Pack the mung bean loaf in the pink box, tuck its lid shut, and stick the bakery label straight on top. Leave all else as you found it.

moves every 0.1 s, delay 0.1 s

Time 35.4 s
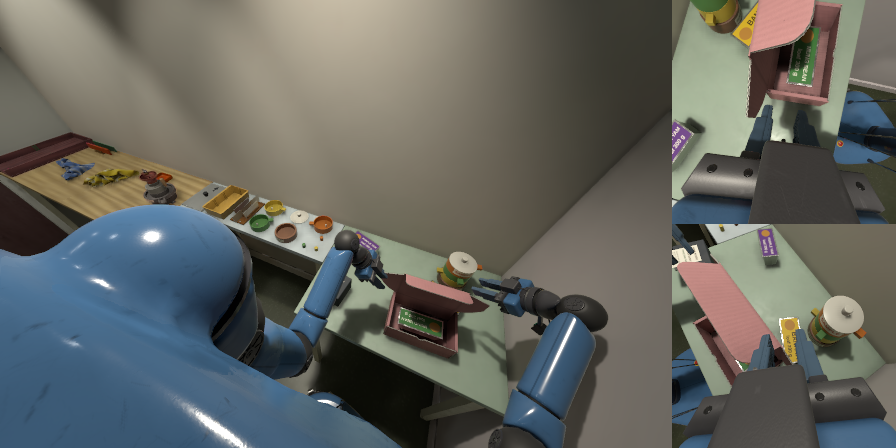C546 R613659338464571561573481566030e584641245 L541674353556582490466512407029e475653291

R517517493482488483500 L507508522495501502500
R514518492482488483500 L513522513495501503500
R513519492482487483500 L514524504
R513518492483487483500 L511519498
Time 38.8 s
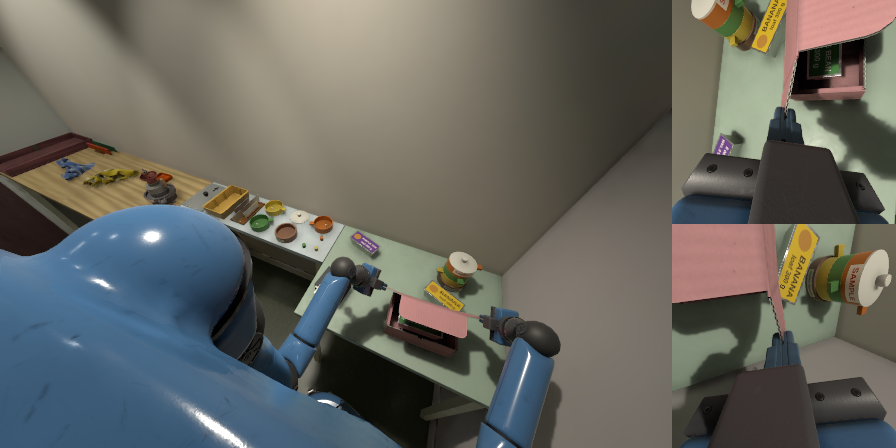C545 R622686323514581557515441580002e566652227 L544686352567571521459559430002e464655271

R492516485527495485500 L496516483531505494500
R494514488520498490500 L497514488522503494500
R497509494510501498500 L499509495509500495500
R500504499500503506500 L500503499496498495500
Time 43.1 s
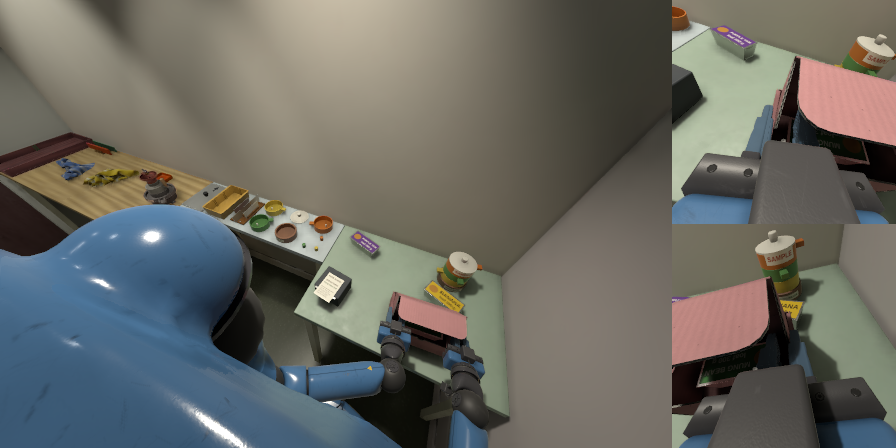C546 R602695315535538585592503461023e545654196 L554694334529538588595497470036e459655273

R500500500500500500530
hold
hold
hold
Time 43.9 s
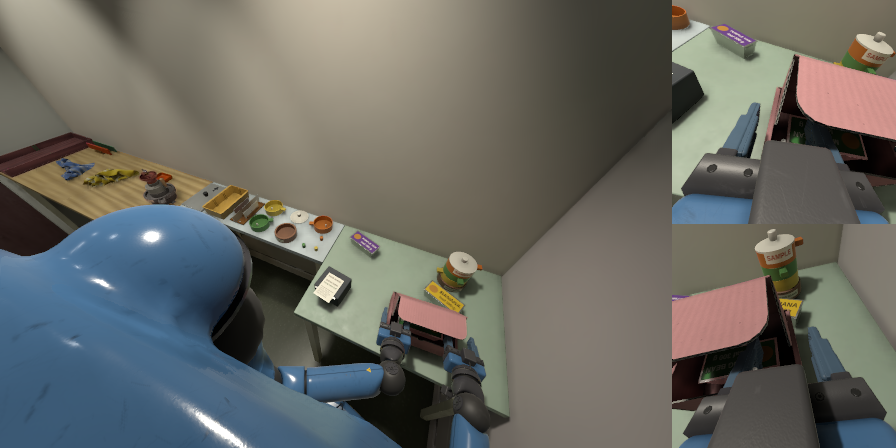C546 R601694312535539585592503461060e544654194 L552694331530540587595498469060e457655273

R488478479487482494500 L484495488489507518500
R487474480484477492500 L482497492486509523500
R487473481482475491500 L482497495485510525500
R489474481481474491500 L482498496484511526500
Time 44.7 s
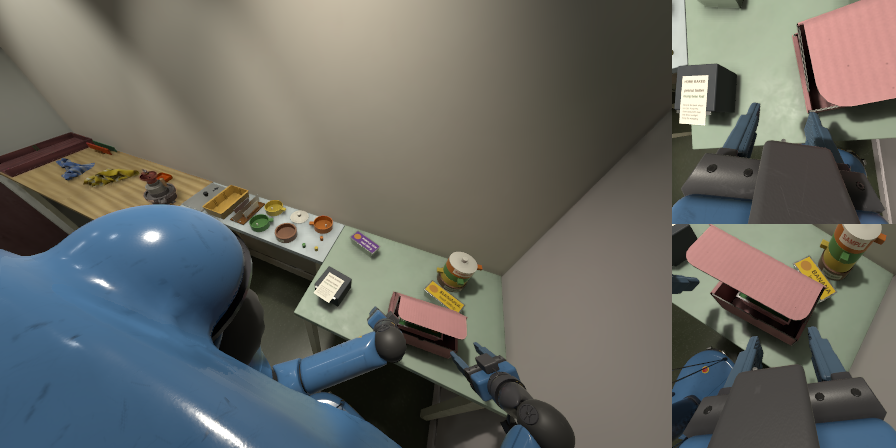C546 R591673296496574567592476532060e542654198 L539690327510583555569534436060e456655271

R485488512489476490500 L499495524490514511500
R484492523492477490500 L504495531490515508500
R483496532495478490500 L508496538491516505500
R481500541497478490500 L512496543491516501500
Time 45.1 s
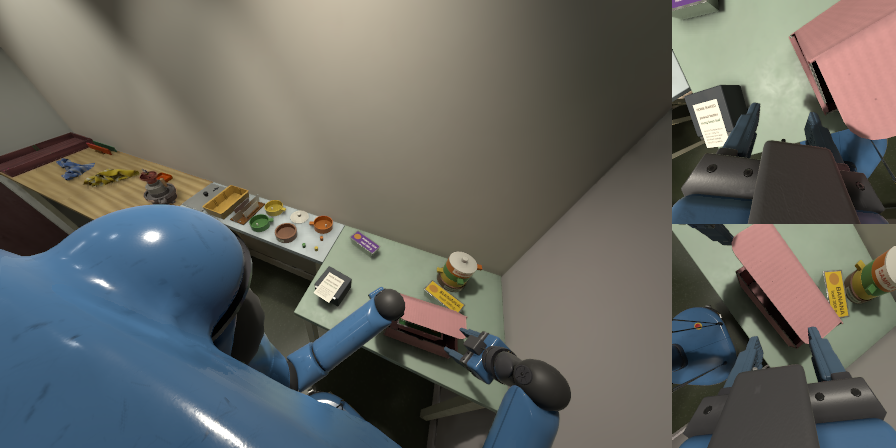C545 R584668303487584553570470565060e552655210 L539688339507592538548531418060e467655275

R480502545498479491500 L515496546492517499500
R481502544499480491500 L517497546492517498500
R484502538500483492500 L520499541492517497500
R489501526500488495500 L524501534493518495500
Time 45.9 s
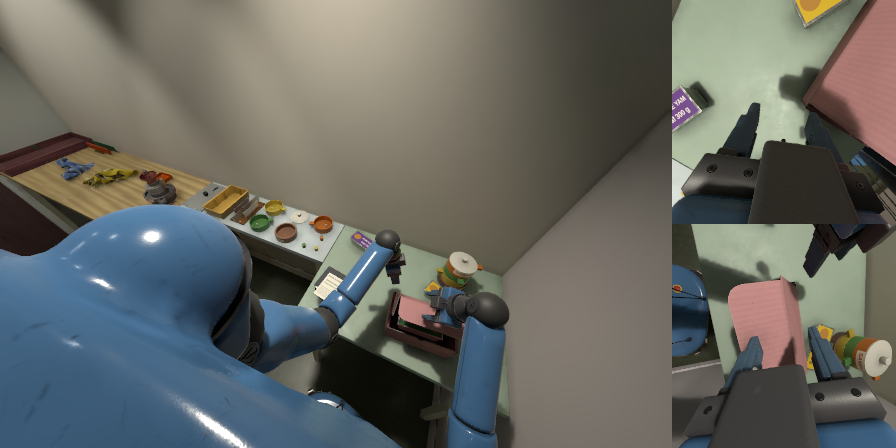C546 R573670327484589544532463587060e560651233 L559691368529595506498506400060e490647302

L545523489495518491500
L544523486495517491500
L539520486496515492500
L527514489498510494500
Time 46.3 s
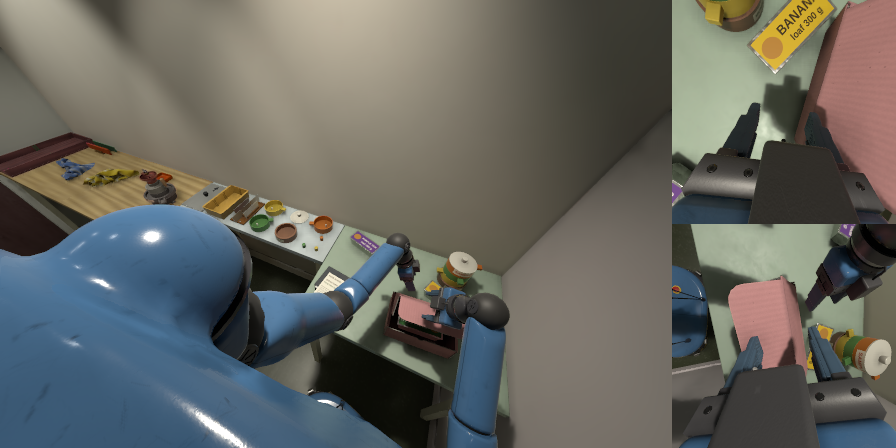C546 R573669327483588544532462587060e559651233 L578700364541590488473500404060e499640311

L515508493499506496500
L506504496
hold
hold
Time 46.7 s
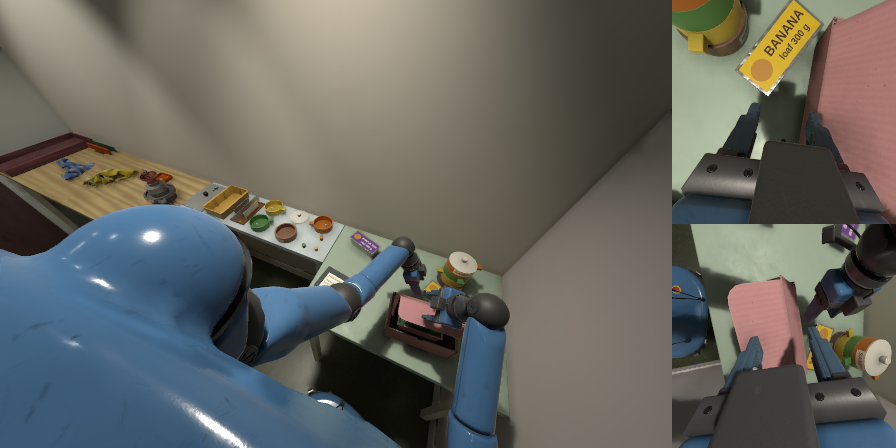C546 R573669327483588544532462587060e559651233 L584703362544588484465500406060e504636315

hold
hold
R501500500
hold
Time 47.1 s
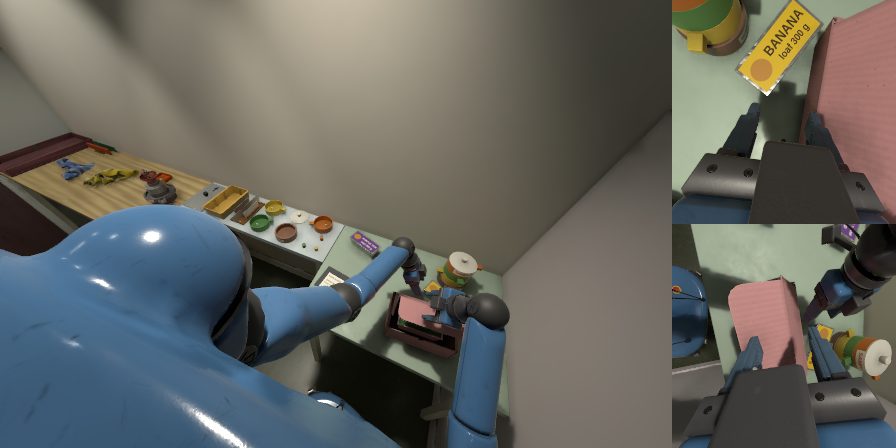C546 R573670327483588544532462587060e559651233 L584704362544588484465500406060e504636314

R501499500
hold
hold
hold
R500506498 L503506497
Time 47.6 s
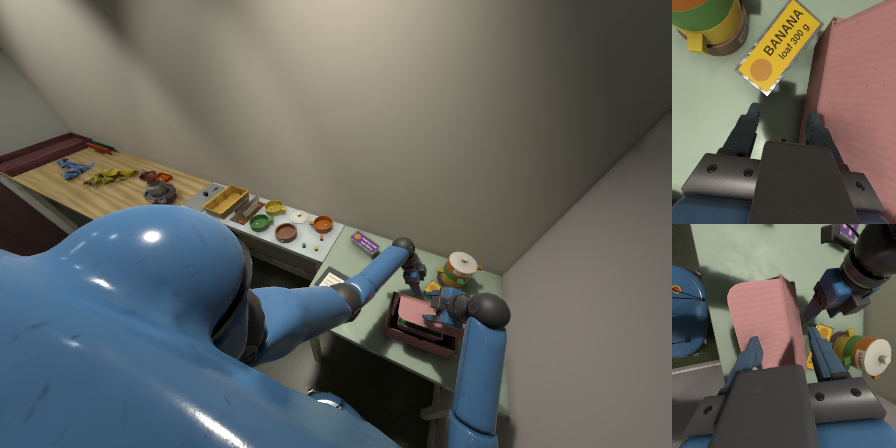C546 R573669327483588544532462587060e560651233 L584704362544588484465500406060e504636314

R500513497502500500500 L506512495
R499518495504500499500 L506512494
R499520494505500498500 L505510494
R498522494506500497500 L503506496
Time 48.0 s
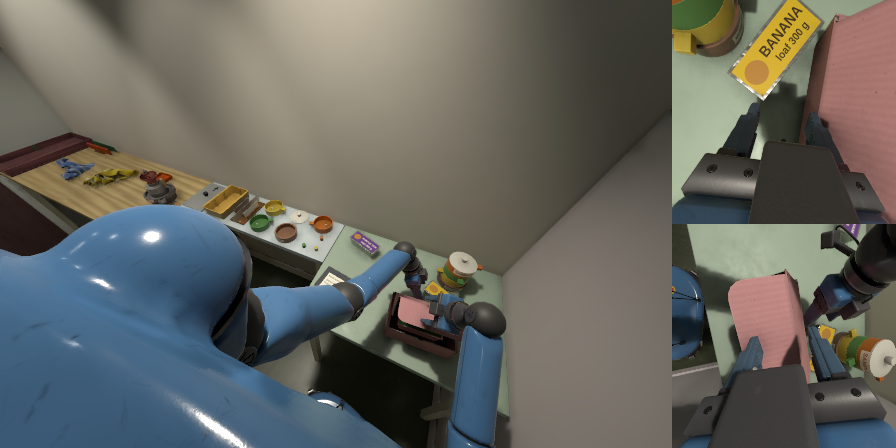C546 R573676326484587547532459586060e558653228 L586708360544588484465500406060e506635314

R499523496507500497500 L501501498
R500523499507500497500
R501522502507500498500
R502520506506500498500
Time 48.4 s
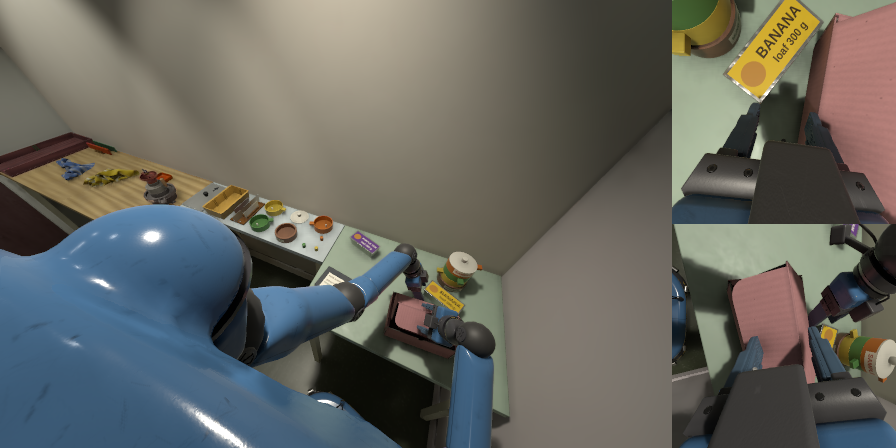C546 R573686325488582556530449581060e555655219 L587709359544588484465500406059e507635314

R503519507505500498500
R501520502505500498500
R499520497
R497517493499500500500
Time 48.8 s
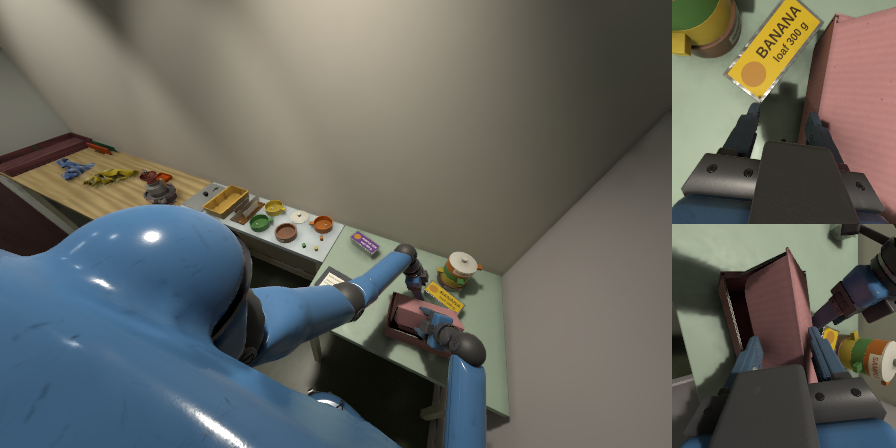C546 R573694326490578562528443577061e554655215 L587709359544588484465500406059e507635314

R497513491493500502500
R497510492487500505500
R498508494484500506500 L499499501
R498508495482500507500 L497494503
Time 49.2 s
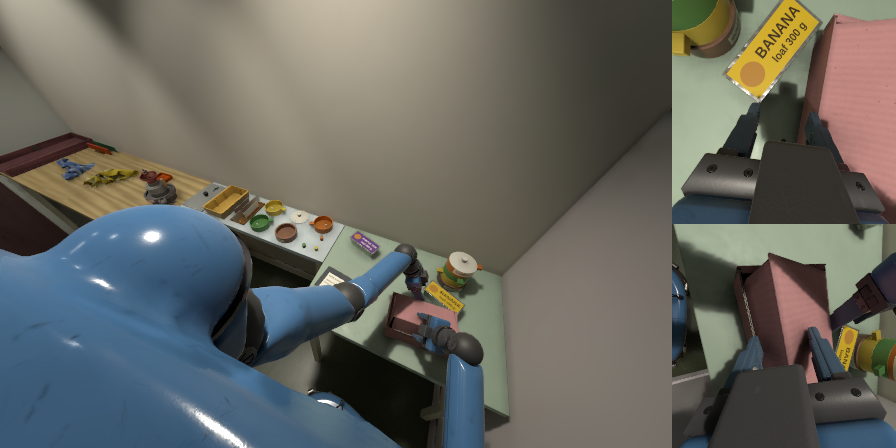C545 R572699323486584552531454583060e554655216 L587709359544588484465500406059e507635315

R498509495481500507500 L493487505
R498510495482500506500 L484481505501501499500
R498510496482500506500 L473480504502501497500
R498509497483500506500 L461485502504502495500
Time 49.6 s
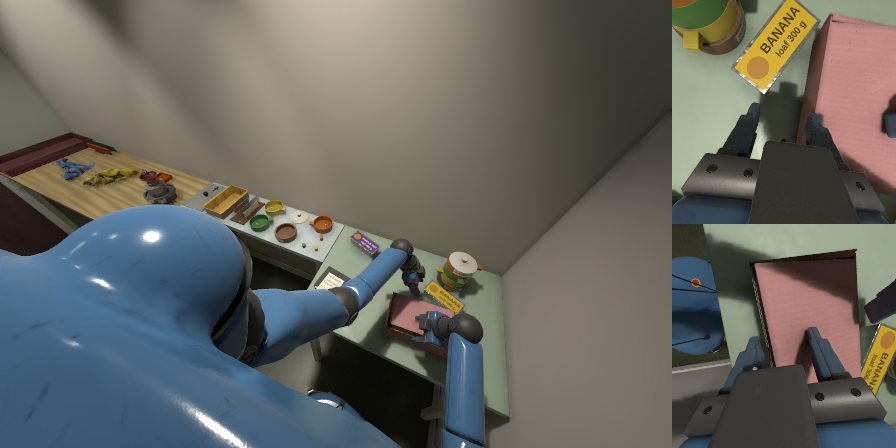C546 R571703321478593528534480592060e558653227 L582703361545588485465502407060e503638312

R499508498485500506500 L452490500505504493500
R499507499491500504500 L448493498506504492500
R500503500496500501500 L448494498507504492500
R501495499 L448494498507504493500
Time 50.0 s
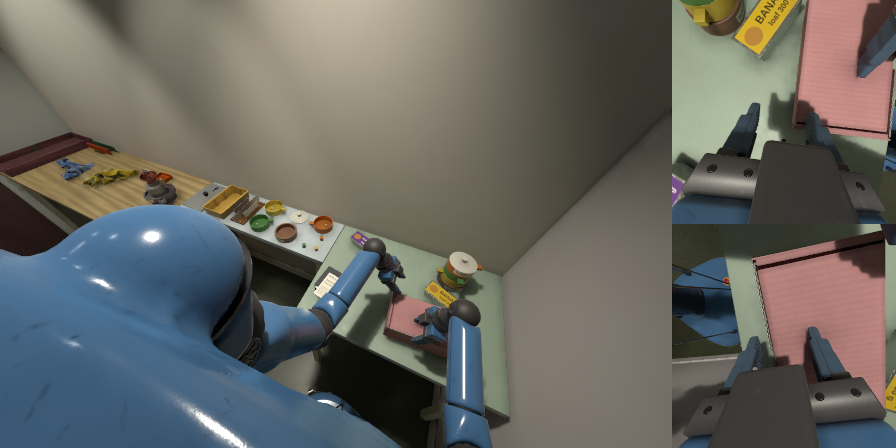C546 R571706320471595511534499594060e562650238 L561698361554584490461513409060e486648302

R502486498 L448495497507504493500
R506473499501501501500 L448496497508503493500
R512467499502502502500 L448496497508503493500
R522474500504505505500 L448497498509503494500
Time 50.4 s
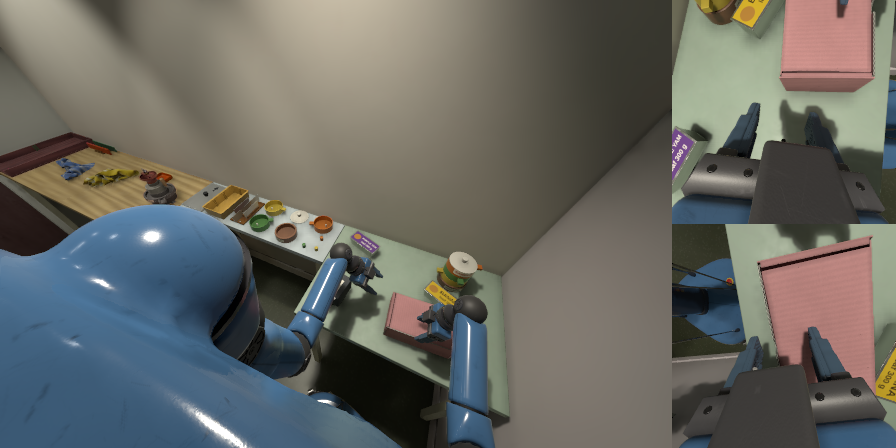C546 R573698320470595512535500594060e562649238 L538696360562578496459528413060e473654290

R530484500506508508500 L448498498510503495500
R536491500508509509500 L449499497511502495500
R538494500509509510500 L449500496511502495500
R536495500508509509500 L448501496512502496500
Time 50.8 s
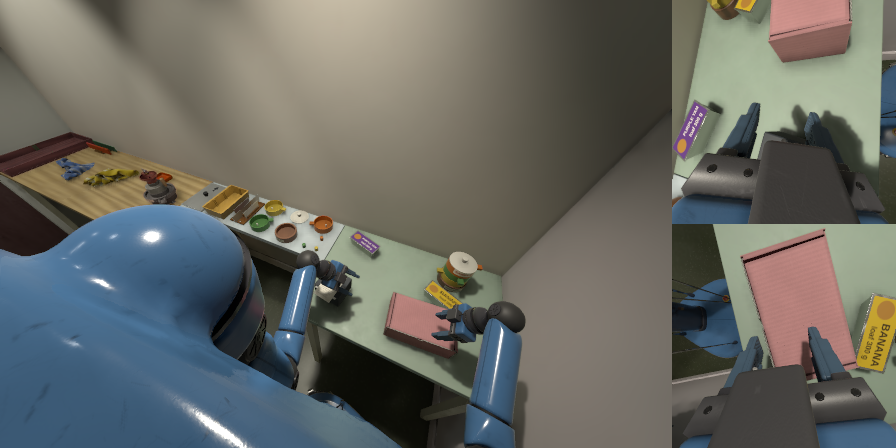C546 R587691320461589525546495588060e568649237 L515695358569572505459545421060e466655277

R532495500507509508500 L448501497513501496500
R523496500505507506500 L447502497513501496500
R514497500503504503500 L447502496513501496500
R506499500 L449502496512501496500
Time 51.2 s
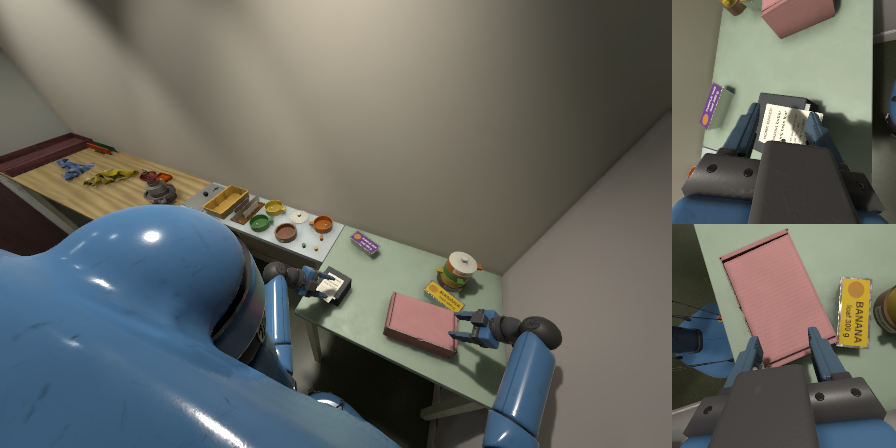C545 R599690320455581538557493582060e574648236 L491695357574565517461562432060e466655269

L453502497511501497500
R500500500500500500500 L465501498509501498500
L478501498506501499500
L489501499
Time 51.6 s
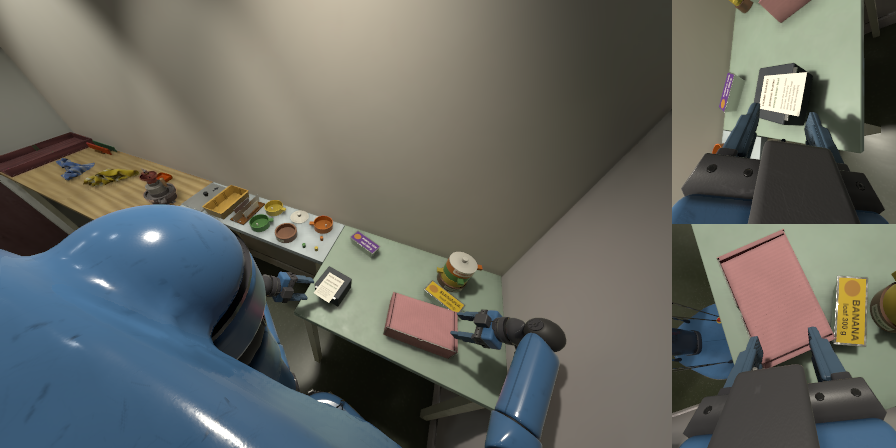C546 R600689320455581538557493582060e575647236 L474695355577558526463574443060e468655270

hold
R500500500
hold
L500500501500500500508
L502501501
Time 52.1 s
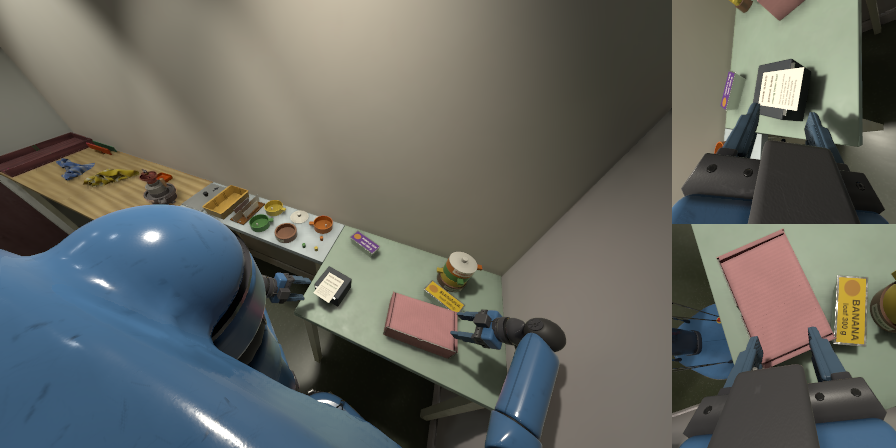C546 R600689320455581538557493582060e575647236 L472696355577558526463574444060e467655271

L504503502
L508506503
L512509504
L514510504
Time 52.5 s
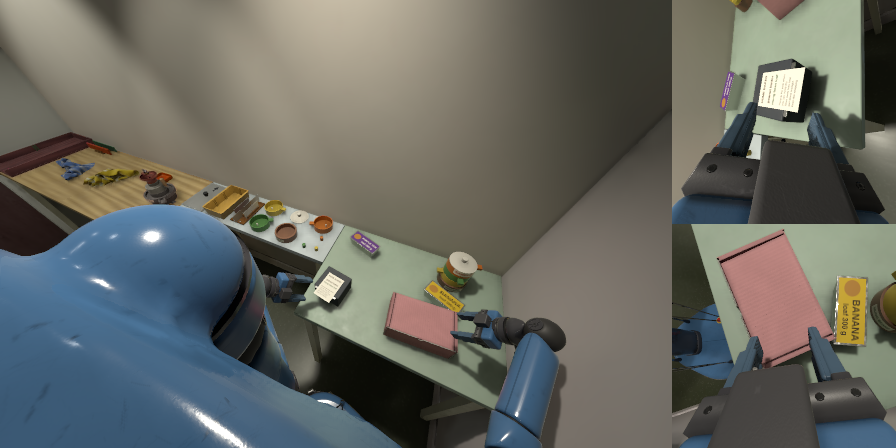C546 R600689320455581538557493582060e575647236 L474697356577558526463574444067e467655271

L515511505
L514510505
L513509504
L512509504
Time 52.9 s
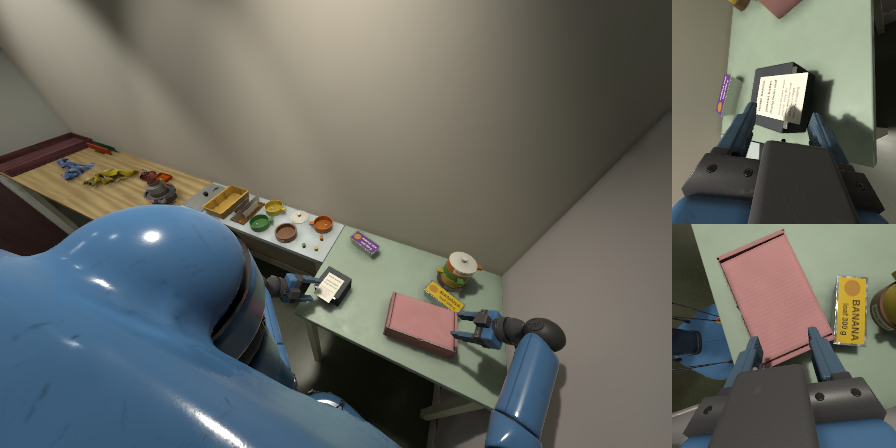C546 R600689320455581538557493582060e575647236 L481702358577558526463574444068e467655270

L511508504
L508505503
L504503501
hold
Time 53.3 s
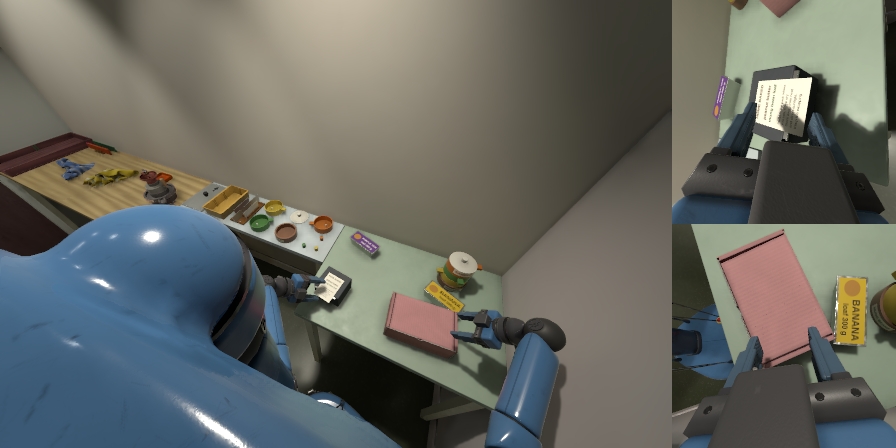C546 R600689320455581538557493582060e575647236 L485705360577558526463574444068e467655271

L500500500
hold
hold
L500500500500500500460
L500500500500500500460
L500500500500500500460
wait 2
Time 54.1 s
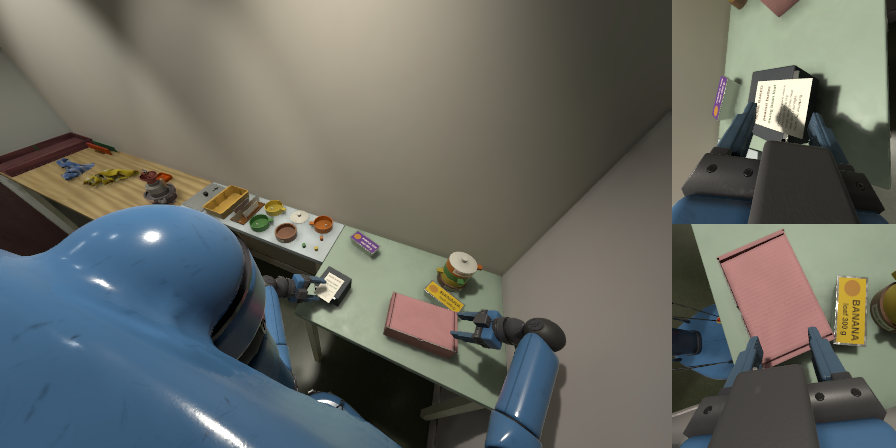C546 R600689320455581538557493582060e575647236 L486706360577558526463574444068e467655271

L500499500500500500460
L500499500500500499460
hold
L500500500500500500500
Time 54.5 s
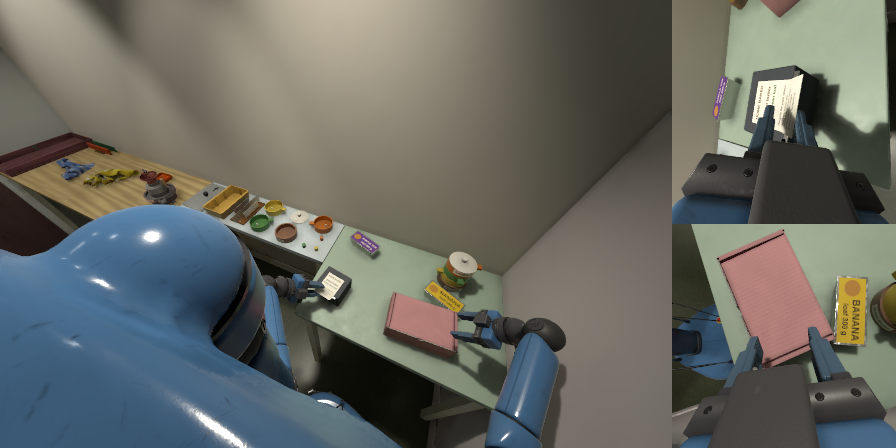C546 R600689320455581538557493582060e575647236 L486706360577558526463574444018e467655271

L501501501
L501499502
L502495502
L503489503
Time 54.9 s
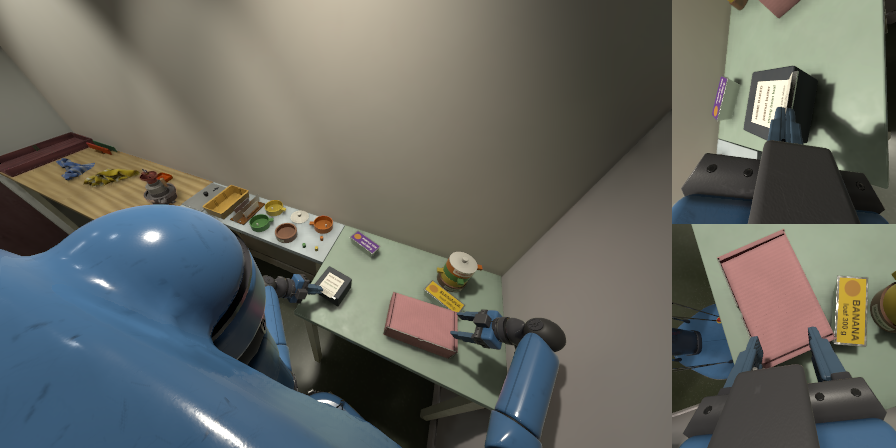C546 R600689320455581538557493582060e575647236 L486705360577558526463574444000e467655271

L503483503
L502477504
L502473504
L503469504
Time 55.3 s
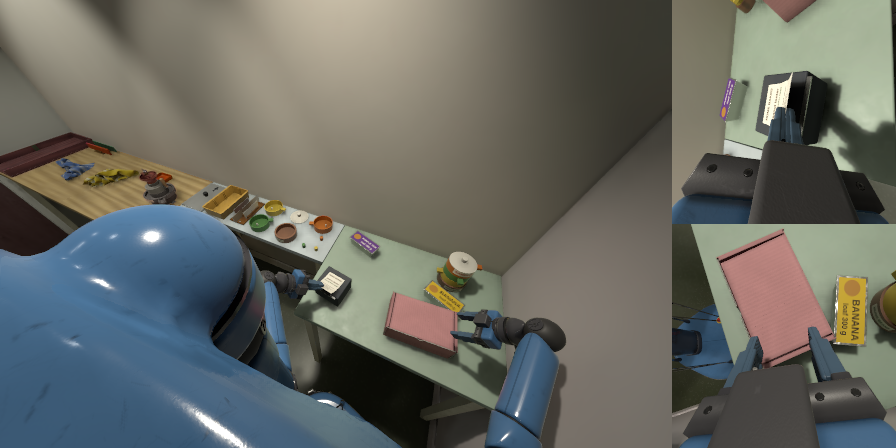C546 R600689320455581538557493582060e575647236 L487698361577558526463574444000e467655271

L504465503
L512467502499499502500
L526472502496497505500
L538477502495494507500
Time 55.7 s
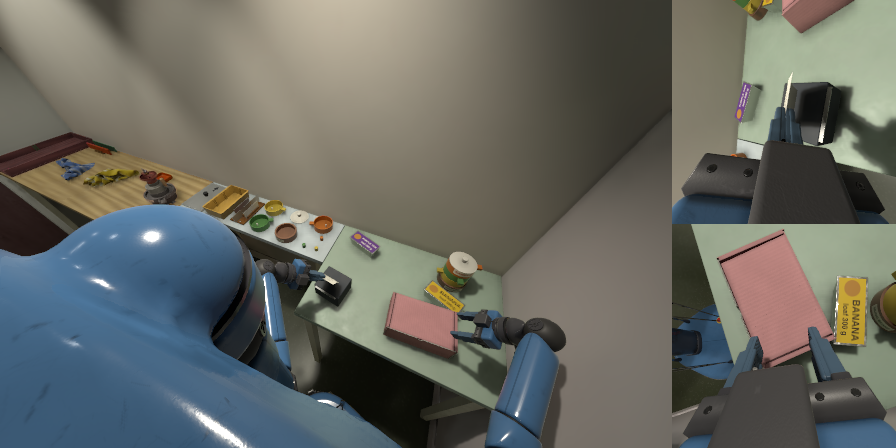C546 R600689320455581538557493582060e575647236 L490684363576559526462573443000e467655270

L545480501494493508500
L547482500494493508500
L547483500495493508500
L547485498495494506500
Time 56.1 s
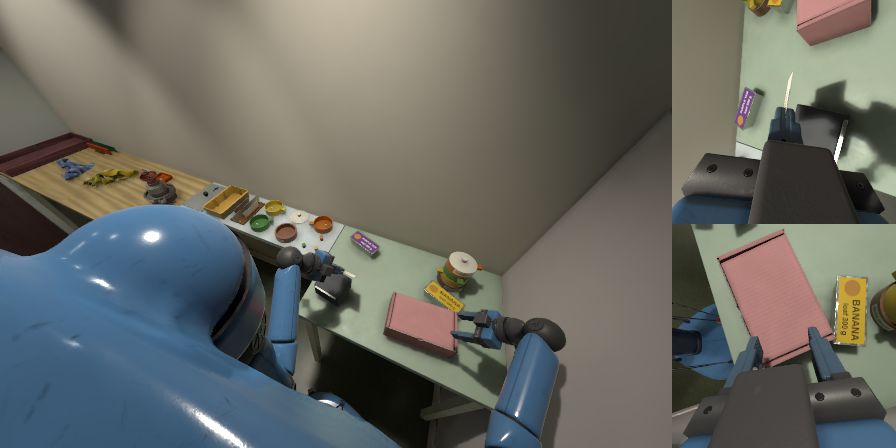C545 R600689320455581538557493582060e575647236 L508675364565571528460563433000e465655271

L546489495497495504500
L545493491499495503500
L544498486500496501500
L543502482502497498500
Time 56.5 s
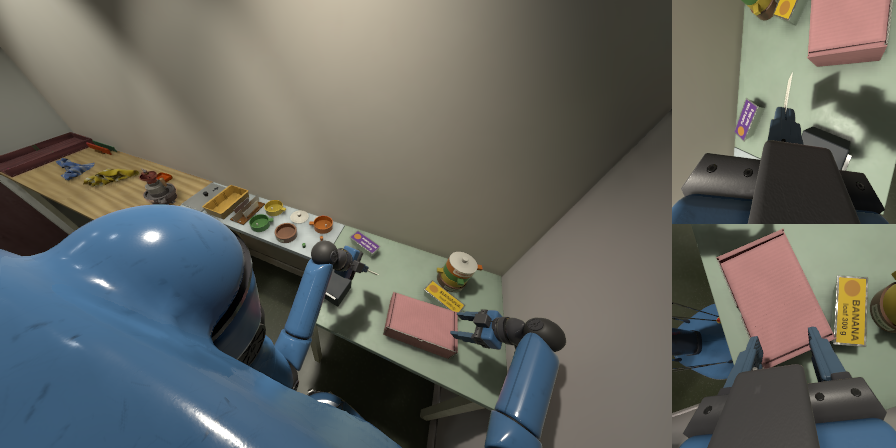C546 R600689320455581538557493582060e575647236 L529670361557577530461557427000e467655276

L542506478504498496500
L541510474506499495500
L540514471507500493500
L539516470508501492500
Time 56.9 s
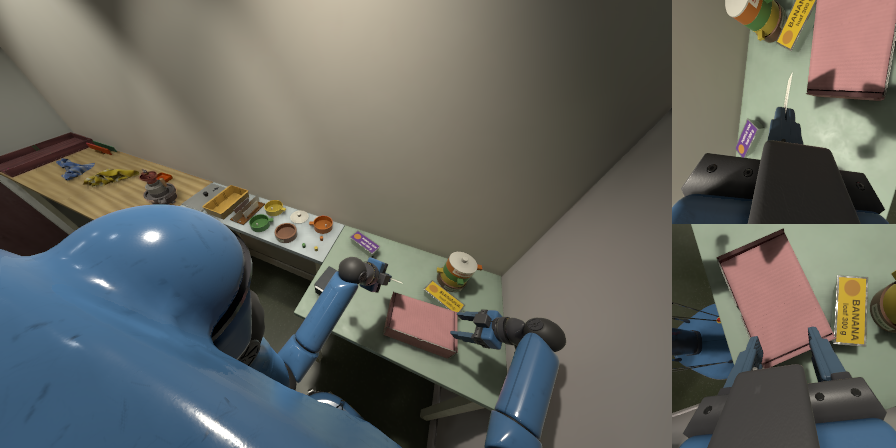C546 R600689320455581538557493582060e575647236 L548672352559573536466562429000e465655273

L539517469509501492500
L538517469509500492500
L537517471508500492500
L531514475507501493500
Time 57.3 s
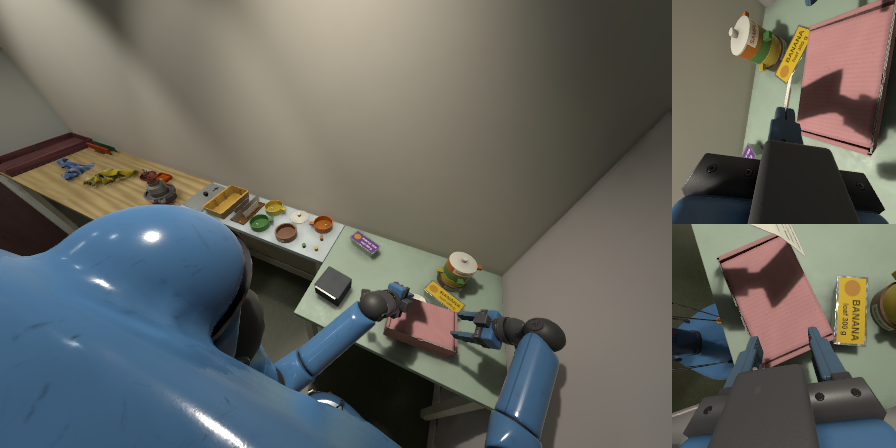C546 R600689320455581538557493582060e575647236 L566679339566560545474574438000e460655270

L521510482505501495500
L511506490
L504502497501500499500
hold
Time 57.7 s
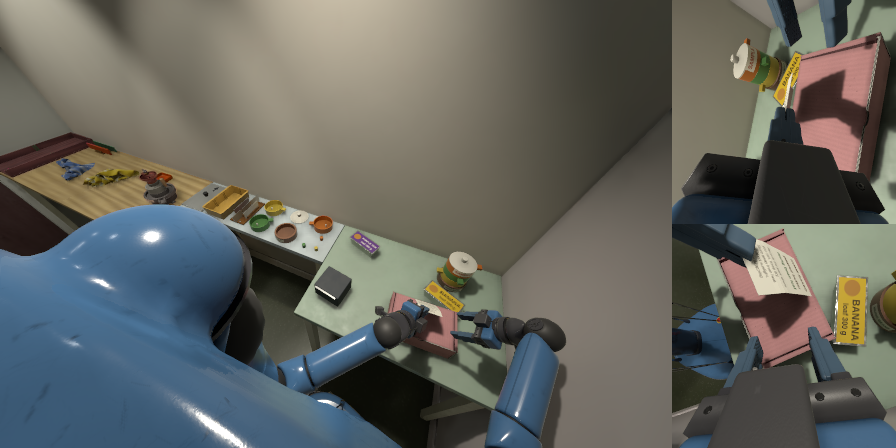C546 R600689320455581538557493582060e575647236 L576684330571551548480581445000e460655271

hold
hold
hold
R499501502499499500460 L500503500
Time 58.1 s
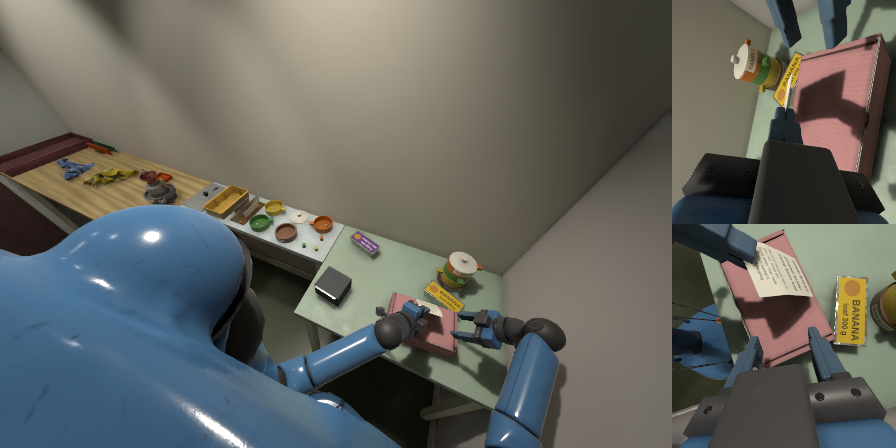C546 R600689320455581538557493582060e575647236 L576684330571551549480581445000e460655271

R498503506499497499460 L499507500
R496505512498495497460 L498512499
R495506516496494495500 L498517498
R495508518496493494500 L498517495500501500500
